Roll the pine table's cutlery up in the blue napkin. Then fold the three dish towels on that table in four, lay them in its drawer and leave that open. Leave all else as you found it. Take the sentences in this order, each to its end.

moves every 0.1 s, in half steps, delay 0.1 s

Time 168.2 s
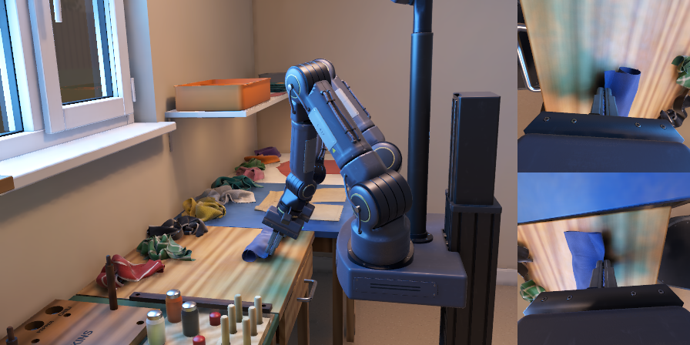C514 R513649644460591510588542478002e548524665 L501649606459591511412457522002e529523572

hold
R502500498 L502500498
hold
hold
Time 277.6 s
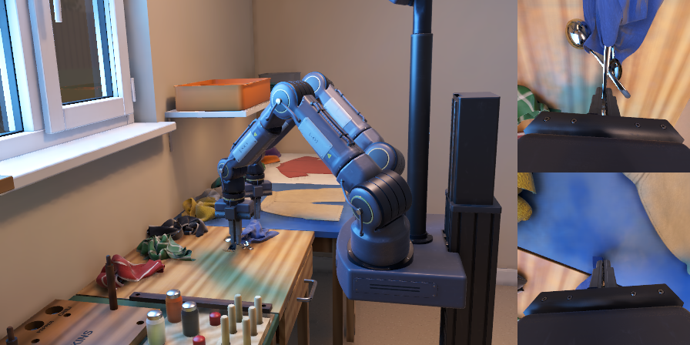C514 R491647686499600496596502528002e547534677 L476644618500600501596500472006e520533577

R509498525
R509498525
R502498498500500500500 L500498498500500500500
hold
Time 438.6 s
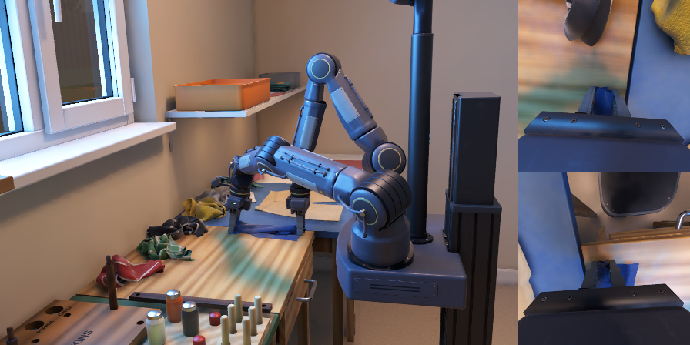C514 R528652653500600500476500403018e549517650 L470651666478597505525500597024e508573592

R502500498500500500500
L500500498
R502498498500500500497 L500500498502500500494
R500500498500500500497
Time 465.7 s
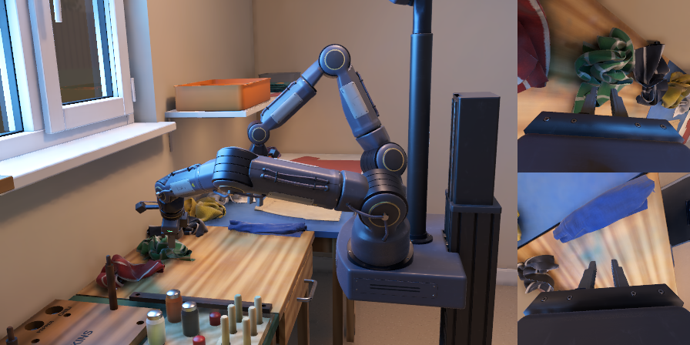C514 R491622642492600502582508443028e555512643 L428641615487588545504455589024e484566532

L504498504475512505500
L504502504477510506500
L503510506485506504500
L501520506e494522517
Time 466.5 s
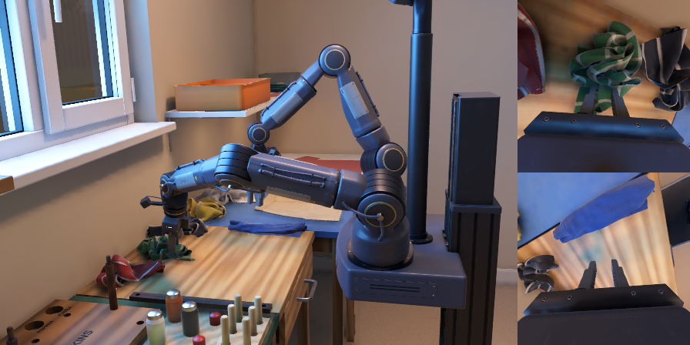C514 R491622642492600502582508443028e556512643 L428648618486595529513473595027e484569543

hold
hold
hold
L502500500
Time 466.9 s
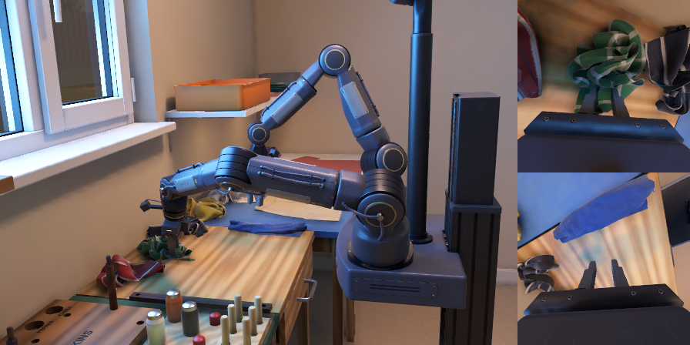C514 R491622642492600502582508443028e556512643 L427649618485595529513473595027e484570543

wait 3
L502502500
L502500500500500500492
L502500498
hold
hold
L502500500500500500497
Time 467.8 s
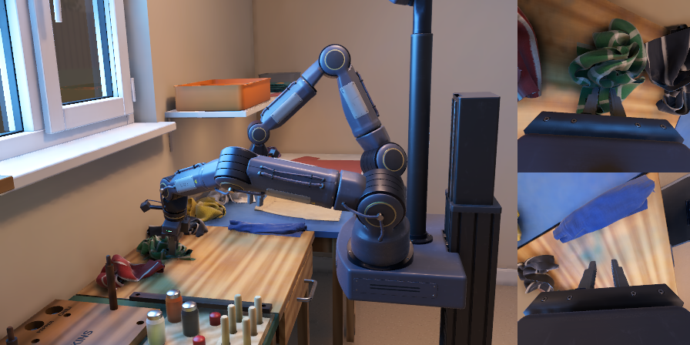C514 R491622642492600502582508443028e555512643 L427649618486595529513473595019e484570543

hold
L502500500500500500494
hold
hold
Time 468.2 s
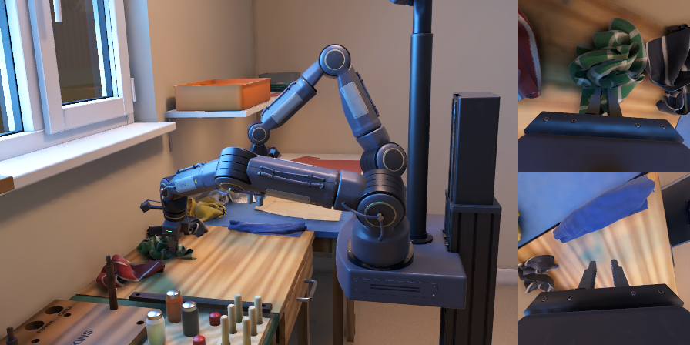C514 R491622642492600502582508443028e556512643 L427649618486595529513473595010e484570543

hold
L502500500502500500495
L502500500502500500495
L500500500500500500500
hold
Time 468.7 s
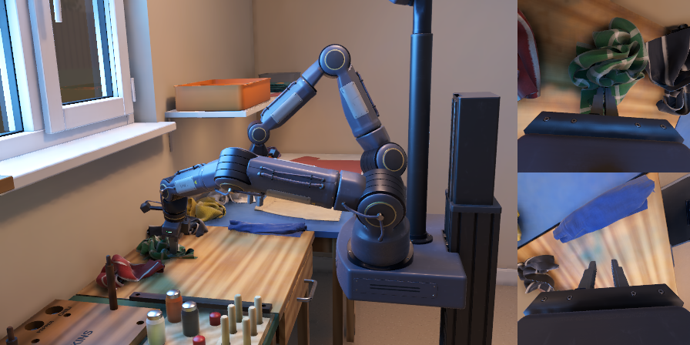C514 R491622642492600502582508443028e556512643 L427650618486594530513472595002e484570543

L502500500
hold
L502500500
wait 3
L502502500
hold
L502500498
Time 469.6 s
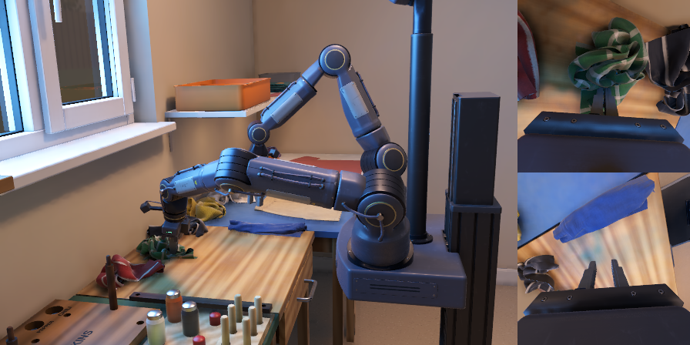C514 R491622642492600502582508443028e555512643 L427650618486594530513472595002e484570544

hold
hold
hold
hold
hold
L502502500
hold
L502500500
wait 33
L504486498500498500500
L507472495500494498500
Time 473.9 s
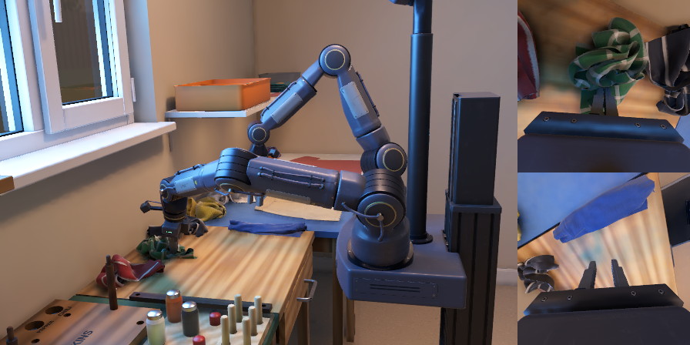C514 R491622642492600502582508443028e555512643 L428649618486595529513472595002e484570543

L509456491500490498500
L510446485498484496500
L515444477497480494500
L515452471497478494500
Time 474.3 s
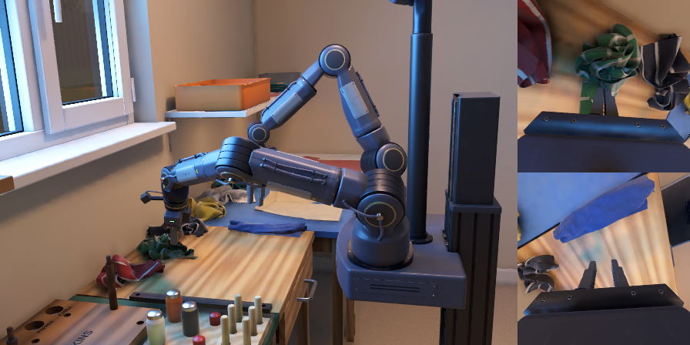C514 R491622642492600502582508443028e556512643 L430639615486595527501473596002e486561541

L515456469499476494500
L516462468497474492500
L516468466497474492500
L516472466497476494500
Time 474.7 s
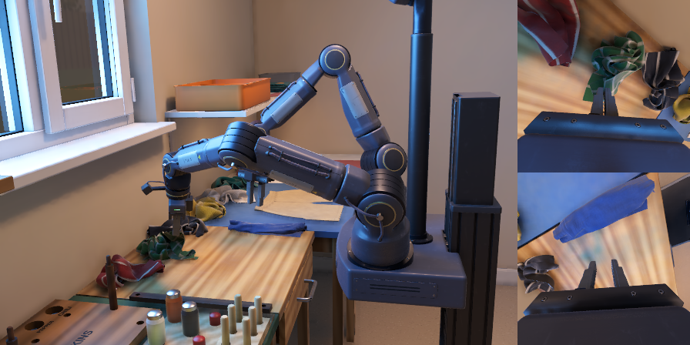C514 R491622642492600502582508443028e556512643 L433631608486596522482475595002e489553537

L514474463497476494500
L514476463497476494500
L514478463496476496500
L516480462496474496500
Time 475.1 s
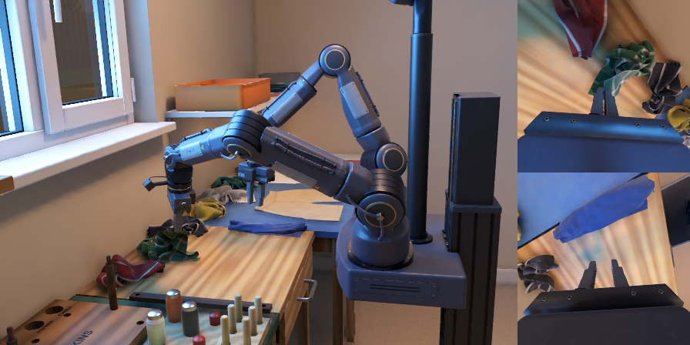C514 R491622642492600502582508443028e555512643 L435626601486598517464479591002e492546533

L516480462496474496500
L516480462496476496500
L516482460496476496500
L515484459496476498500
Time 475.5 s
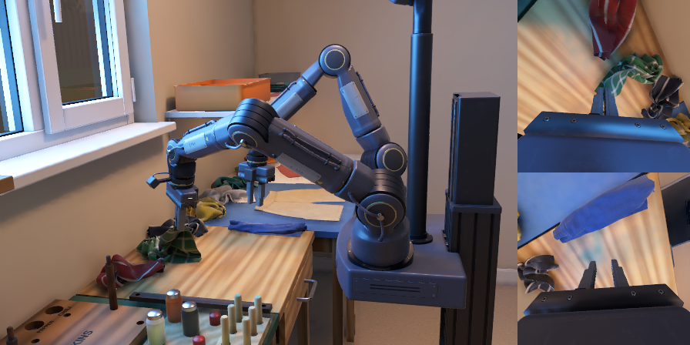C514 R491622642492600502582508443028e555512643 L438622592487598512446482582002e496540528

L515486459496474498500
L517486458496474498500
L517488458496476498500
L515490459496476498500
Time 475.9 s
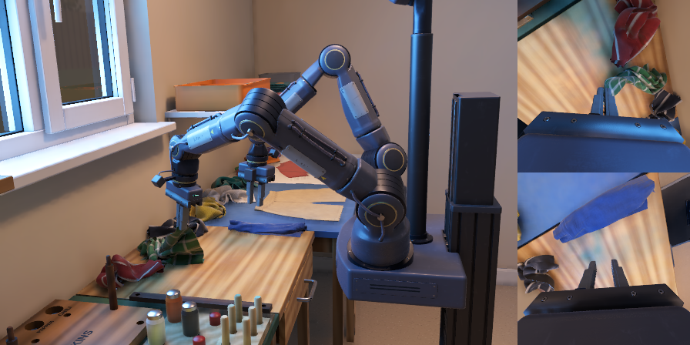C514 R491622642492600502582508443028e555512643 L442619583486599507431485571002e500535524

L512494465496480500500
L511496473496486500500
L505498487
hold
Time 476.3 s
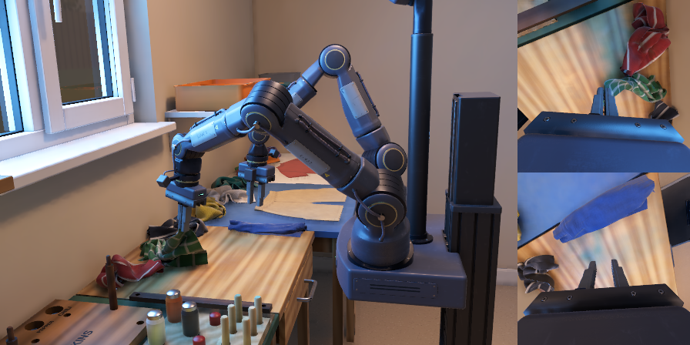C514 R491622642492600502582508443028e555512643 L443618577486599503424487563002e502532523

L502500500500498500500
hold
L502498500500500500500
R498500498500498500500
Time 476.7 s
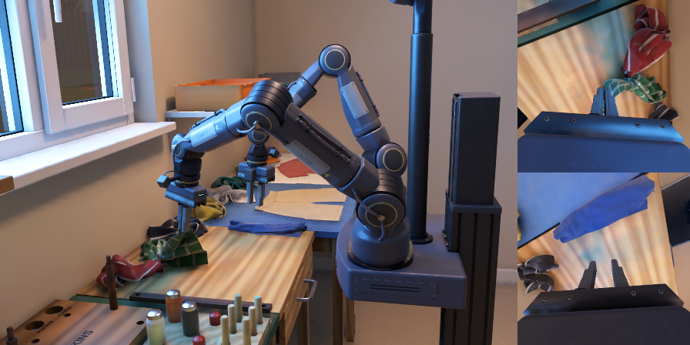C514 R491622642492600502582508443028e555512643 L443619577486599503423487563002e502532523

R489502491500492500500 L504500496502496498500
R478504479502486500500 L505504490504492498500
R463508466502478498500 L506508485508488497500
R451512454502470498500 L506510479511484495500
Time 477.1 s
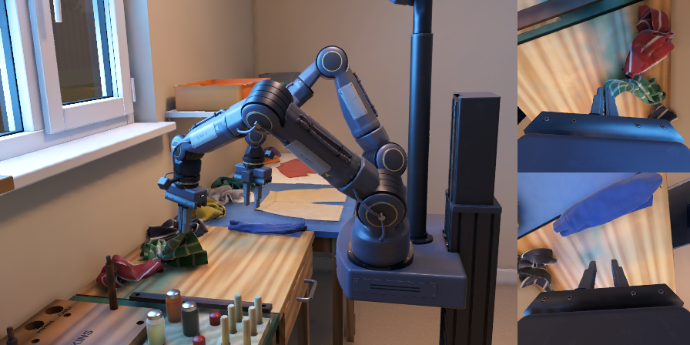C514 R486623638492600502587508452028e551514641 L444620575488599506420487558002e503532521

R445518450502468498500 L507510477511480493500e499508470
R447518450502468498500 L508510479511480493500e499508472
R449520450500470496500 L508512481511482493500
R451522448500470496500 L510512483511484493500
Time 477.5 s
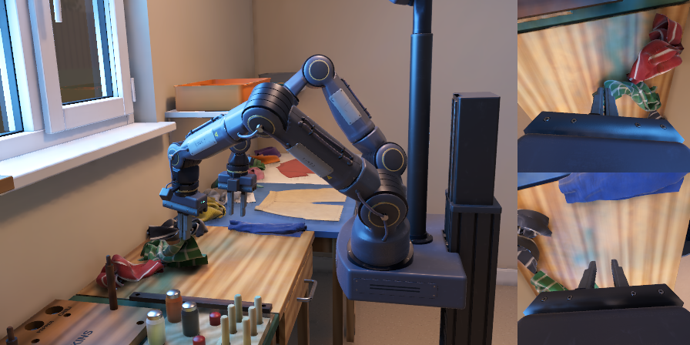C514 R474627627494600502597506474028e539521636 L445622571492599513412487545002e503533515

R454524447500472498500 L510512481511484491500
R454526447500472498500 L510512481511484491500
R455528449500474498500 L510514483511486493500
R457530449500476498500 L509514487509488493500
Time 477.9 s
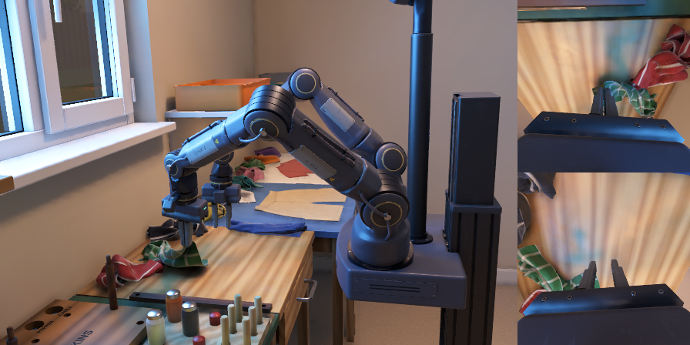C514 R463633616497600501600503495028e528530631 L447626567496598520406489533002e504534510

R459534449498476496500 L511512487509488493500
R461536451498478496500 L511512487509488493500
R472530461498484498500 L509510489507490493500
R481520472498488500500 L507508495505494494500
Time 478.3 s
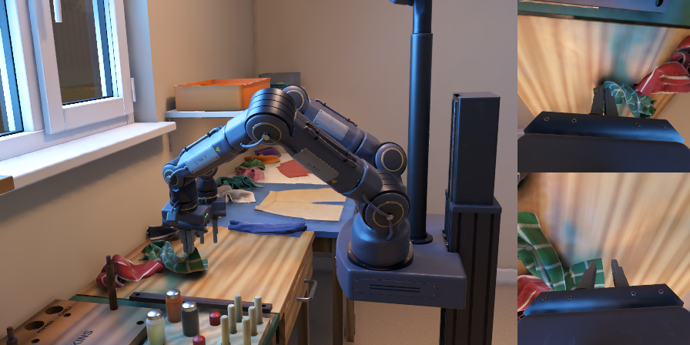C514 R455641605500600500599500511028e519542626 L448629564499597526403493524002e504535506

R492508485
R498502496500498500500 L504500500
hold
hold
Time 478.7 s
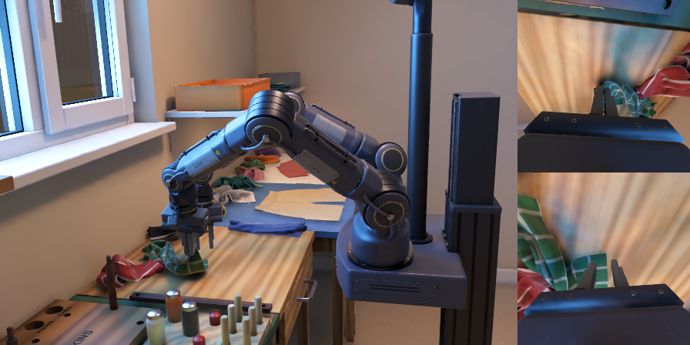C514 R453642603500600500599500514028e518544625 L449629563500596527403493524002e504536505

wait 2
R502504500
R500510500500500500497
R500518498
R500524496
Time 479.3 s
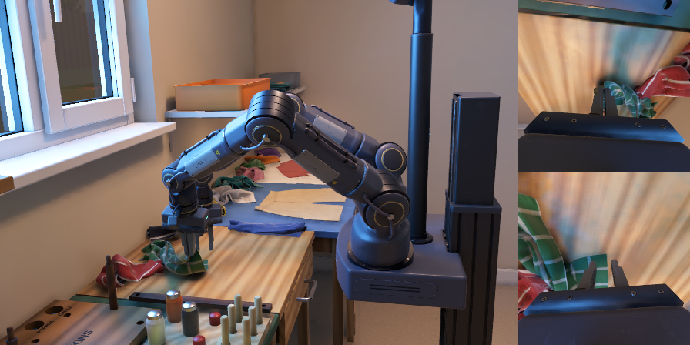C514 R453644603500600500599500514025e517546624 L449629563500596527403493524002e504536505

R500526496
R500524498500498502500
R502520498
R502514498
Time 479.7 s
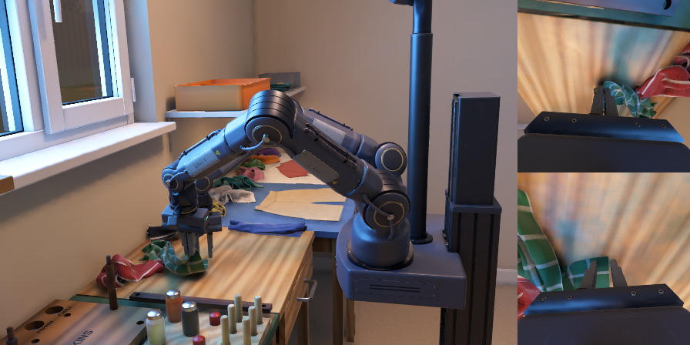C514 R453650602500600500599500515025e516549624 L449629563500596527403493524002e504536505

R502506500
hold
hold
R502500500
R502502500
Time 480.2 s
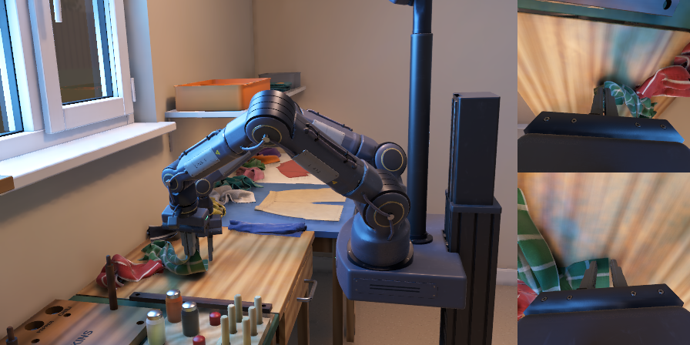C514 R453651602500600500599500515025e515549623 L449629563500596527403493524002e504536505

R502502500
R502504500
R502504502500500500495
R502506502
hold
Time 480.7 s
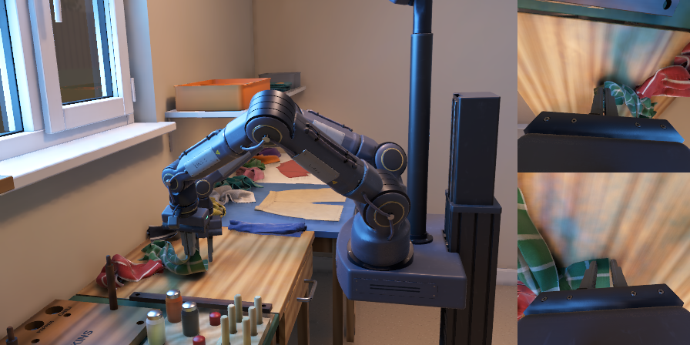C514 R453652602499600500599501515025e515550623 L449629563500596527403493524002e504536505

R504504500
hold
hold
R506504503500500498494
